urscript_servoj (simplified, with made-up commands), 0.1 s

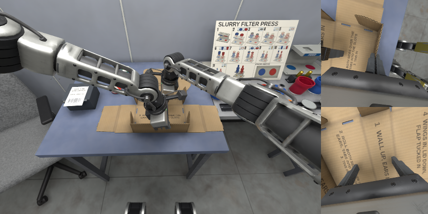R joints 62 4 -70 49 -115 78 -50, 541 -10 29, 0 18 -98, 100 1 1, 95. L joints 92 15 -120 101 -94 43 -3, 381 -26 66, 2 -30 -95, -100 -1 -2, 2. Torso joints 432. Base. Head 0 52. Camera 114 0 518, 62 0 -79, 0 -100 0
right: servoj([1.0835, 0.0732, -1.2180, 0.8621, -2.0007, 1.3529, -0.8694])
right: rq_move(35)
left: servoj([1.6114, 0.2683, -2.0990, 1.7686, -1.6430, 0.7498, -0.0574])
left: rq_move(250)
set_torso([0.432])
set_base([0.000, 0.000, 0.0000])
set_head([0.0009, 0.9059])

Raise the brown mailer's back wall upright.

right: servoj([1.1045, 0.1316, -1.2105, 0.8666, -1.9797, 1.3769, -0.9206])
left: servoj([1.5848, 0.2784, -2.1039, 1.7567, -1.6282, 0.7328, -0.0924])
left: rq_move(255)
set_base([0.000, 0.000, -0.0002])
set_head([-0.0011, 0.9031])
